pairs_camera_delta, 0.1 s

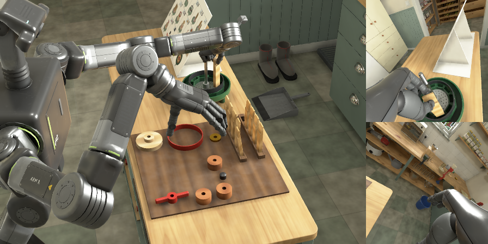R 29 15 1347, 11 82 57, 99 -12 -2, 96, tips 15 -12 123, 21 106 124, 4 106 125, -13 107 122, -28 104 102. L 121 -227 2186, 19 58 79, 80 37 -47, 0, tips 16 -38 123, 17 -56 125, 7 -45 63, -10 -43 56, -22 -42 51. Base. Camera 1357, -4 -79 -62

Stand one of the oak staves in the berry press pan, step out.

R: position x=-1 y=+0 z=+0 | L: position x=+1 y=+6 z=+3 rotation rx=+0.0 ry=+0.3 rz=+0.2 grip=+1 thumb thumb_x=+2 thumb_y=-9 thumb_z=-3 index index_x=+1 index_y=+9 index_z=-3 middle middle_x=+0 middle_y=+0 middle_z=+0 ring ring_x=+0 ring_y=+0 ring_z=+0 little little_x=+0 little_y=+0 little_z=+0 | base forward=+0 left=+0 turn_left=+0.0
